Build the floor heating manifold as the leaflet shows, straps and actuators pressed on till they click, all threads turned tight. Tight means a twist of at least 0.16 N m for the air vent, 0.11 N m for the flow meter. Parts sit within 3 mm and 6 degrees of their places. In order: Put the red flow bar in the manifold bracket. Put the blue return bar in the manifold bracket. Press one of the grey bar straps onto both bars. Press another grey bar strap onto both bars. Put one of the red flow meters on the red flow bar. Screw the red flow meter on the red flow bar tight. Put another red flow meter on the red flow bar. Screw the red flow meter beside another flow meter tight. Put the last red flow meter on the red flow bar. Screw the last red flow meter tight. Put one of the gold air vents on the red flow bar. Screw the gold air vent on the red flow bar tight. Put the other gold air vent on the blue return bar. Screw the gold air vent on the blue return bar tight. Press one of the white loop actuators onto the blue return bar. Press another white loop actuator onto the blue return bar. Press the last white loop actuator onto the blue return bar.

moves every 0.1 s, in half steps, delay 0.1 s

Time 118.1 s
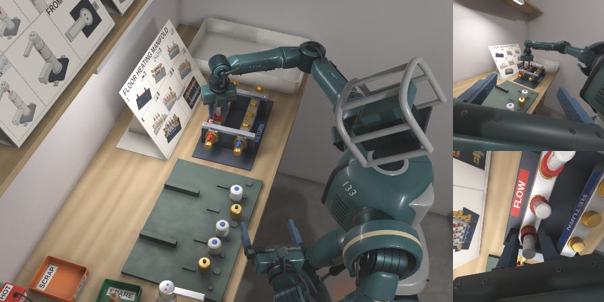C548 R508839594502600500590499543035e581784609 L538785447481507598598512518110e587843375

R500500502498390500500
R500500500498390500500
R500500500500390500500e500494500 Le498500500
R500500500500392500500
R500500500500392500500
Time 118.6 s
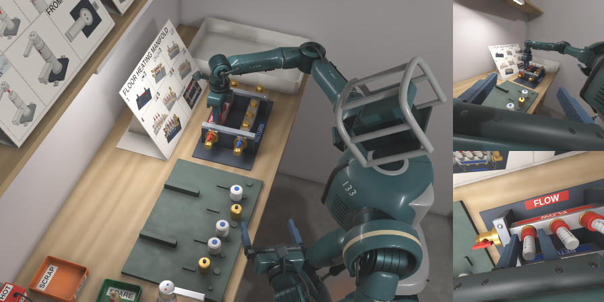C548 R508839594501600500509500600035e581784610 L538785447481507598598512518110e587843375

R500500500500390500500
R500500500500390500500
R500500500500390500500
R500500500500392500500
R500500500500390500500e502496498
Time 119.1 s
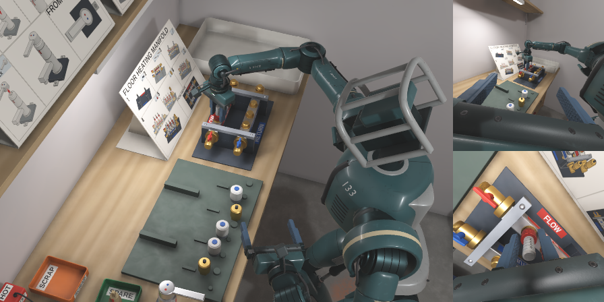C548 R508839594501600500425501566035e581785610 L538785447481507598598512518110e587843375

R500500500500390498500
R500500500500392498500
R500502500500406500465
R500500500500482500500
R500498500500566500491
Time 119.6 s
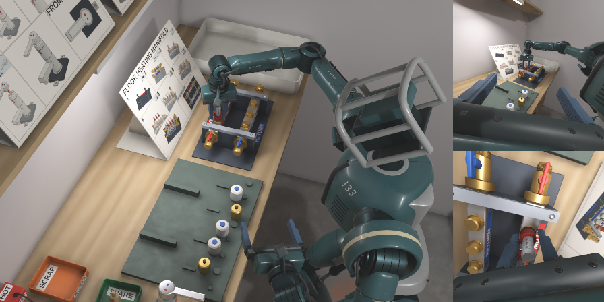C548 R508840594501600500404501472026e581785610 L538785447481507598598512518110e587843375

R500498500500604500500
R500498500500610502500e500494500 Le498500500
R500498500500608500500
R500498500500608500500
R500498500500610500500
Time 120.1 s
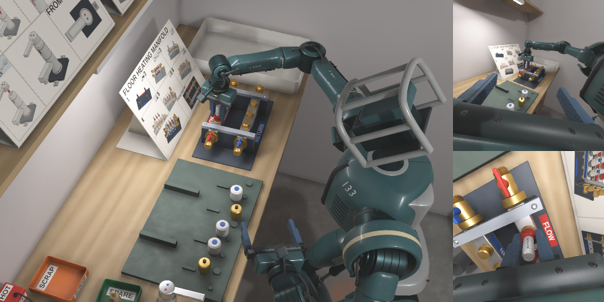C548 R508840594502600500422502562026e581784609 L538785447481507598598512518110e587843375

R500498500500610502500
R500498500502610500500
R500500500502610500500e500494498
R500498500502610500500
R500498500502610500500
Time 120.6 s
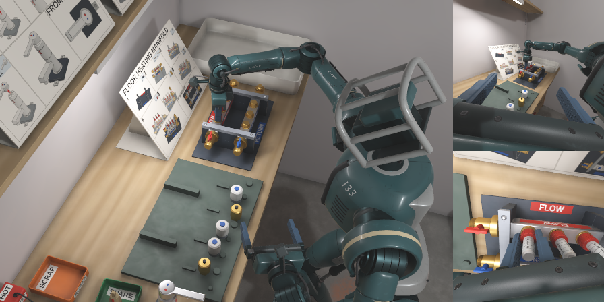C548 R508840594502600499514500599026e581784610 L538785447481507598598512518110e587843375

R500498498502610500500
R500498498502608500500
R500498498500608500500
R500498498500610500500e500496498
R500498498500610500500
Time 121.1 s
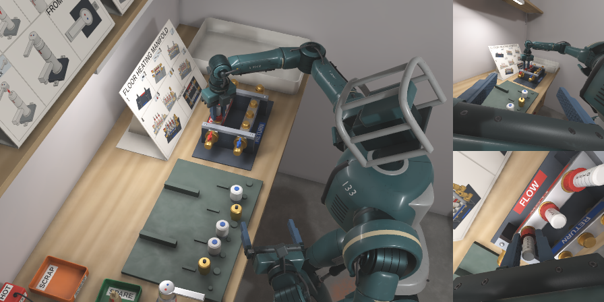C548 R508840594501600500593499538026e581784610 L538785447481507598598512518110e587843375

R500498498500610500500
R500498498500608500500
R500498498500608500500
R498498498500610500500e500494500 Le498500500
R498498498500602500500
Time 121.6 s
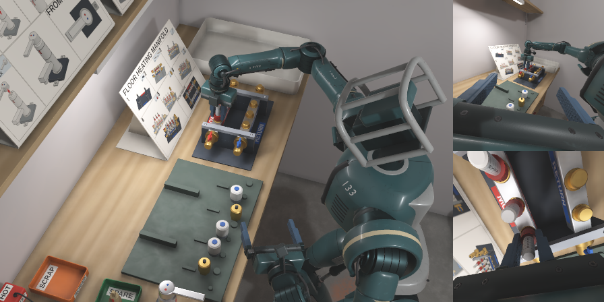C548 R509840594502600500580498439026e581784610 L538785447481507598598512518110e587843375

R498498498500562500500
R498498498500522500500
hold
hold
R498498498500458500510
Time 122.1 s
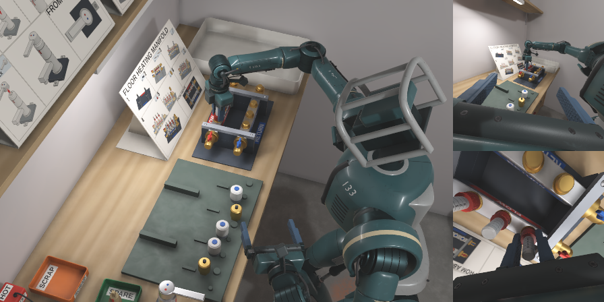C548 R509840594502600499551499414026e581784610 L538785447481507598598512518110e587843375

R498498498500414500509
R500500500500398500500
R502502502500398500500
R500500500500402500500
R500500500500400500500e502496498
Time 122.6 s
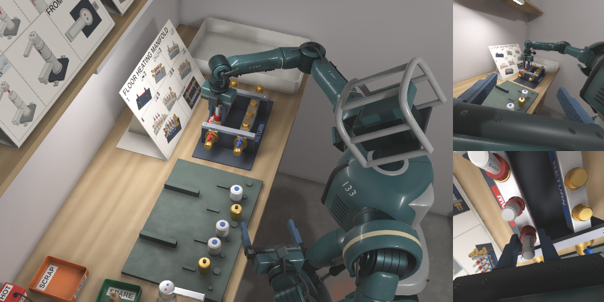C548 R508840594501600500597499476035e581785610 L538785447481507598598512518110e587843375

R500500500500400500500
R500500500500400500500
R500500500500400500500
R500500500500400500500
R500500502500402500500
